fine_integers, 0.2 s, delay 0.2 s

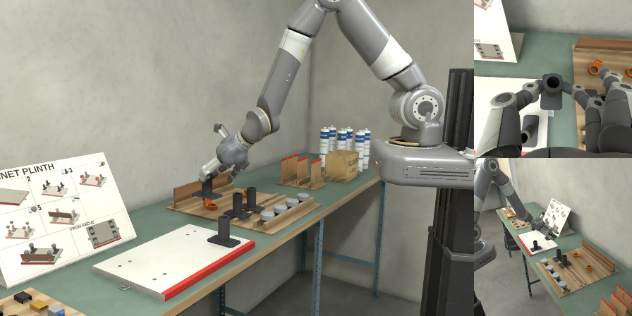R 662 -74 191, 64 -31 -70, -43 -90 0, 27, tips 0 -27 175, 30 94 177, 0 24 177, -30 94 176. Base. Camera 364 1284 535, 15 -97 -20, -99 -15 1
66157,-7449,19075,26775,-6064,11257,2747,0,-2677,17518,3034,9413,17656,0,2400,17746,-3034,9448,17601,0,0,0

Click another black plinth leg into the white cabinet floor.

71476,2930,19095,26759,-6059,11279,1291,0,631,15969,3034,9405,17663,0,-2546,14867,-3034,9470,17567,6,0,1
